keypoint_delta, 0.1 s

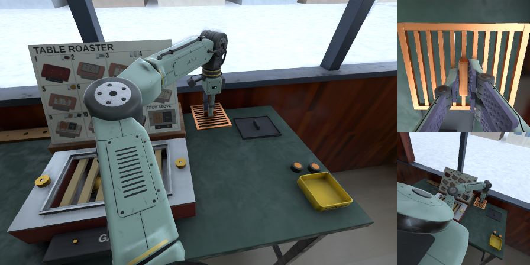R 44 390 586, 0 100 0, -19 0 98, 12. Base. Camera 477, 0 65 76, 100 0 0

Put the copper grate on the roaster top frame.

R516474443497500510501500488 B500500500
